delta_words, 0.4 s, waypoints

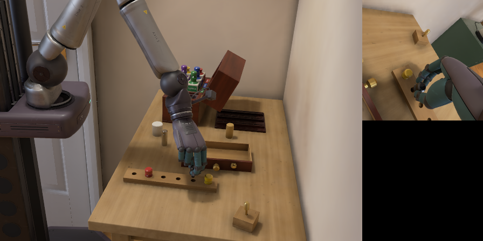R 53 610 918, 0 100 0, 41 0 -91, 14, tips 15 31 124, 24 60 125, 6 61 125, -10 41 58, -21 41 52. Base. Camera 667, 1 45 89, 100 -3 0

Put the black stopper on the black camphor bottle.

R left 4 up 27 away 36 cw 1 close 14t501513496i499493498m500493497r499501499l500500500 B500500500
